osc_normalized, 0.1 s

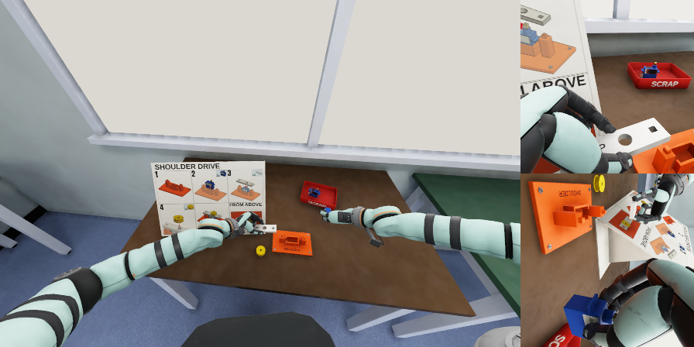R 449 -293 112, 70 -6 -71, 8 100 0, 15, tips 14 24 104, 18 51 105, 3 52 105. L 424 -37 93, -13 -73 -67, -98 18 0, 13, tips 14 -21 104, 14 -56 106, 6 -38 53. Base. Camera 84 -8 676, 73 -5 -68, -7 -100 0

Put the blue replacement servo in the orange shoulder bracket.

[-0.016, 0.039, 0.001, 0.000, -0.011, 0.115, 0.99, 0.000, 0.000, 0.000, 0.000, 0.000, 0.000, 0.000, 0.000, 0.000, 0.000, 0.000, 0.000, 0.000, 0.000, 0.000, 1.00, 0.000, 0.000, 0.000, 0.000, 0.000, 0.000, 0.000, 0.000, 0.000, 0.000, 0.000, 0.000]
